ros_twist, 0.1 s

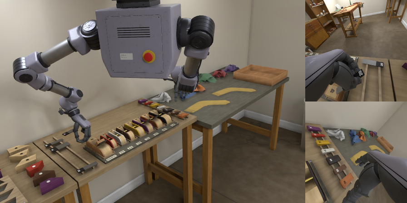R 628 -9 1017, -6 4 -100, 99 -11 -6, 96, tips 15 -12 123, 26 105 124, 5 106 125, -16 106 122, -40 102 103. L 75 416 970, -32 12 -94, -7 99 15, 13, tips 13 -32 123, 22 -60 125, 5 -60 125, -12 -43 56, -28 -39 51. Base. Camera -1018 -349 1698, 88 28 -39, 28 -96 -6

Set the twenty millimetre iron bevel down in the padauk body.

right_twist: {linear: {x: 0.000, y: 0.000, z: 0.000}, angular: {x: 0.00, y: 0.00, z: 0.00}}
right_gripper: {position: 0.096}
right_thumb: {thumb_x: 0.000, thumb_y: 0.000, thumb_z: 0.000}
right_index: {index_x: 0.000, index_y: 0.000, index_z: 0.000}
right_middle: {middle_x: 0.000, middle_y: 0.000, middle_z: 0.000}
right_ring: {ring_x: 0.000, ring_y: 0.000, ring_z: 0.000}
right_little: {little_x: 0.000, little_y: 0.000, little_z: 0.000}
left_twist: {linear: {x: 0.084, y: -0.137, z: 0.063}, angular: {x: 0.09, y: 0.44, z: 0.57}}
left_gripper: {position: 0.000}
left_thumb: {thumb_x: 0.000, thumb_y: 0.000, thumb_z: 0.000}
left_index: {index_x: 0.000, index_y: 0.000, index_z: 0.000}
left_middle: {middle_x: 0.000, middle_y: 0.000, middle_z: 0.000}
left_ring: {ring_x: 0.000, ring_y: 0.000, ring_z: 0.000}
left_little: {little_x: 0.000, little_y: 0.000, little_z: 0.000}
cmd_vel: {linear: {x: 0.000, y: 0.000}, angular: {z: 0.00}}
